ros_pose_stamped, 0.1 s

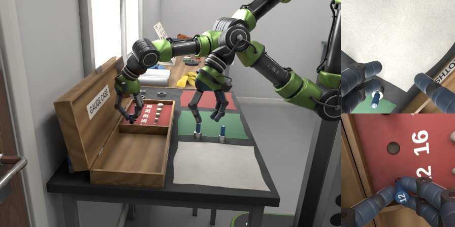R 689 119 60, -6 0 -100, -99 8 6, 3, tips 0 -10 145, 12 11 146, -12 9 146. L 429 260 129, 0 0 -100, 87 50 -1, 39, tips 0 29 146, 12 -28 147, -12 -28 147. Base. Camera 497 1101 464, 5 -93 -36, -100 -6 3
right_pose: {position: {x: 0.6892, y: 0.1191, z: 0.0599}, orientation: {x: 0.676, y: -0.736, z: -0.024, w: 0.022}}
right_gripper: {position: 0.0026}
right_thumb: {thumb_x: 0.0000, thumb_y: -0.0100, thumb_z: 0.1445}
right_index: {index_x: 0.0115, index_y: 0.0106, index_z: 0.1457}
right_middle: {middle_x: -0.0115, middle_y: 0.0089, middle_z: 0.1455}
left_pose: {position: {x: 0.4293, y: 0.2602, z: 0.1288}, orientation: {x: -0.500, y: -0.866, z: 0.002, w: 0.001}}
left_gripper: {position: 0.0392}
left_thumb: {thumb_x: 0.0000, thumb_y: 0.0286, thumb_z: 0.1458}
left_index: {index_x: 0.0115, index_y: -0.0277, index_z: 0.1468}
left_middle: {middle_x: -0.0115, middle_y: -0.0277, middle_z: 0.1468}
base: {forward: 0.0000, left: 0.0000, turn_left: 0.000}

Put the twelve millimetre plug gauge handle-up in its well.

right_gripper: {position: 0.0000}
right_thumb: {thumb_x: 0.0000, thumb_y: -0.0055, thumb_z: 0.1425}
right_index: {index_x: 0.0115, index_y: 0.0051, index_z: 0.1432}
right_middle: {middle_x: -0.0115, middle_y: 0.0054, middle_z: 0.1440}
left_pose: {position: {x: 0.4294, y: 0.2602, z: 0.1287}, orientation: {x: -0.500, y: -0.866, z: 0.002, w: 0.001}}
left_gripper: {position: 0.0397}
left_thumb: {thumb_x: 0.0000, thumb_y: 0.0288, thumb_z: 0.1458}
left_index: {index_x: 0.0115, index_y: -0.0276, index_z: 0.1469}
left_middle: {middle_x: -0.0115, middle_y: -0.0276, middle_z: 0.1469}
base: {forward: -0.0001, left: 0.0002, turn_left: 0.000}
